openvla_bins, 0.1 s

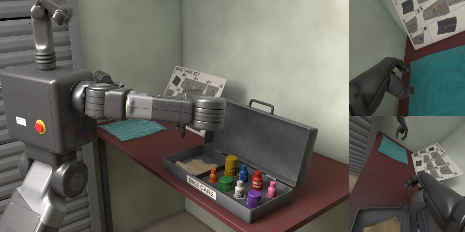R 27 65 1597, 0 90 44, -22 -44 87, 46, tips 15 16 124, 24 77 125, 6 78 126, -10 40 66, -21 39 59. L -269 -43 2025, 10 91 40, -52 39 -76, 46, tips 15 -17 124, 23 -77 125, 7 -78 125, -10 -40 66, -21 -39 59. Base. Camera 736, -2 -94 -34

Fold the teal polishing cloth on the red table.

118 124 143 127 139 132 123 128 128 128 128 128 128 128 128 128 128 128 128 128 128 128 128 131 129 127 128 129 122 128 128 128 128 128 128 128 128 128 128 128 128 128 128 128 128 128 128
